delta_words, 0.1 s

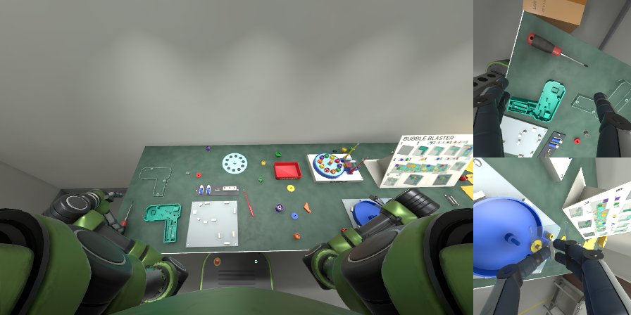R 666 687 221, 63 67 38, 47 -73 50, 3, tips 0 -11 145, 12 10 147, -12 10 147. L -481 651 193, 0 100 1, -34 -1 94, 126, tips 0 75 145, 12 -74 147, -12 -74 147. Base. Head 0 54. Camera 1565, 0 81 58, 100 0 0

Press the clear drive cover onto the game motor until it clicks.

R right 19 down 2 near 2 tipnear 13 ccw 13 tipright 2 close 3t500508497i500493497m500493497 L right 0 B500500500
